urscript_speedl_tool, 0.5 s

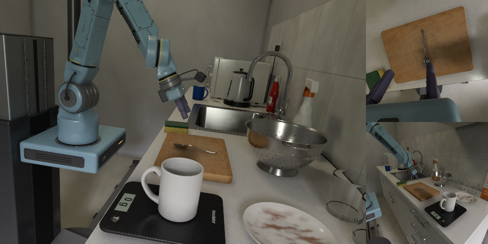R 26 187 745, 50 86 -6, -12 0 -99, 72. Camera 322, 3 27 96, 99 -11 0

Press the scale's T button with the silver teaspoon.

speedl(in_tool([0.000, 0.000, -0.004, 0.00, 0.00, 0.00]), a=5)
rq_move(0)
